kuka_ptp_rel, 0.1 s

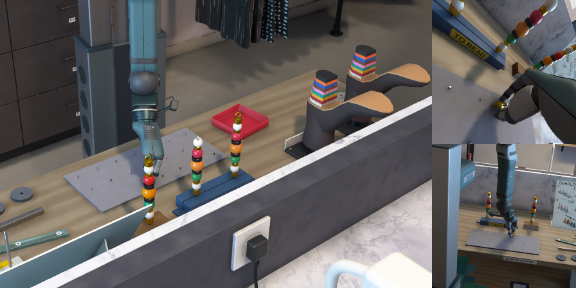R joints 24 90 88 -35 -14, 526 -205 17, -4 -14 -99, 97 -23 0, 7, tips 16 31 124, 15 63 126, 6 43 75. Torso joints 936. Base. Camera 1838 -828 1048, -72 44 -54, 50 86 4

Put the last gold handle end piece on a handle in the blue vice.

GRIP(5.5)
SET_thumb({thumb_x 0.4, thumb_y 1.5, thumb_z -0.5})
SET_index({index_x 0.0, index_y 0.9, index_z -0.4})
